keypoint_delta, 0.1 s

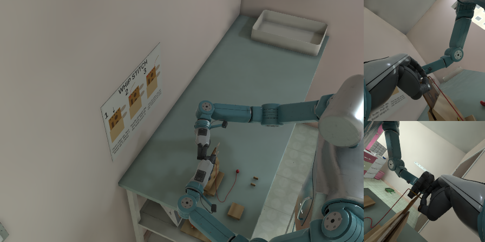R 75 1171 888, -4 76 -64, -18 -64 -75, 0, tips 18 39 106, 19 51 108, 7 44 64. L 113 1167 892, 37 50 79, -16 87 -47, 0, tips 18 -39 106, 20 -51 108, 6 -45 63. Base. Camera 1339, 0 72 69, 100 0 0

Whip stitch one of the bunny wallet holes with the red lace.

R500500499500502502500502502t500505498i501495498m500501499 L500500500499504498501497503t500503500i500498501m500500500 B500500500
